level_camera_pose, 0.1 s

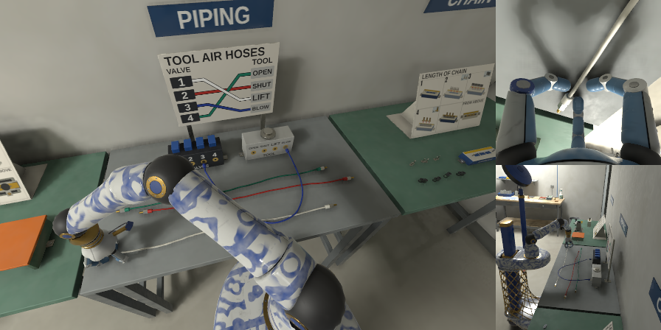R -444 754 241, -6 100 0, 16 1 -99, 27, tips 0 -21 132, 18 11 132, -18 10 132. Base. Camera 1605, 0 76 65, 100 0 0
R389688310494600500516501401027t500500500i500500500m500500500 B500500500

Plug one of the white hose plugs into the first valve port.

R389689310494600500516501401021t500504500i497498500m503498500
